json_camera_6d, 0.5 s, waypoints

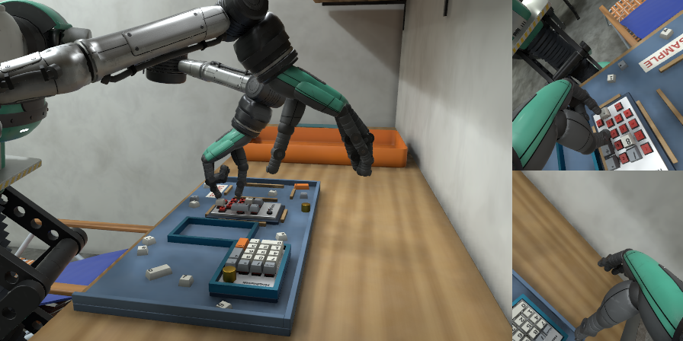R 82 -8 599, 1 96 27, 100 -2 4, 96, tips 15 -12 123, 21 106 124, 4 106 125, -13 107 122, -28 104 102. L -58 43 905, 11 96 25, 98 -7 -19, 15, tips 15 -26 124, 15 -68 126, 7 -43 74, -10 -40 65, -22 -39 60. Base. Camera 347, -1 -96 -27
{"right": {"position": [0.082, -0.008, 0.599], "rotation": [-0.046, -0.265, 0.963, 0.999, -0.017, 0.043], "gripper": 0.096, "thumb": [0.015, -0.012, 0.123], "index": [0.021, 0.106, 0.124], "middle": [0.004, 0.106, 0.125], "ring": [-0.013, 0.107, 0.122], "little": [-0.028, 0.104, 0.102]}, "left": {"position": [-0.058, 0.043, 0.905], "rotation": [0.166, -0.263, 0.950, 0.979, -0.067, -0.190], "gripper": 0.015, "thumb": [0.015, -0.026, 0.124], "index": [0.015, -0.068, 0.126], "middle": [0.007, -0.043, 0.074], "ring": [-0.010, -0.040, 0.065], "little": [-0.022, -0.039, 0.060]}, "base": [0.000, 0.000, 0.000]}

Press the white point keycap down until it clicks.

{"right": {"position": [0.082, -0.008, 0.599], "rotation": [-0.046, -0.265, 0.963, 0.999, -0.017, 0.043], "gripper": 0.096, "thumb": [0.015, -0.012, 0.123], "index": [0.021, 0.106, 0.124], "middle": [0.004, 0.106, 0.125], "ring": [-0.013, 0.107, 0.122], "little": [-0.028, 0.104, 0.102]}, "left": {"position": [-0.055, 0.062, 0.909], "rotation": [0.166, -0.260, 0.951, 0.978, -0.081, -0.193], "gripper": 0.015, "thumb": [0.015, -0.026, 0.124], "index": [0.015, -0.068, 0.126], "middle": [0.007, -0.043, 0.074], "ring": [-0.010, -0.040, 0.065], "little": [-0.021, -0.039, 0.059]}, "base": [0.000, 0.000, 0.000]}
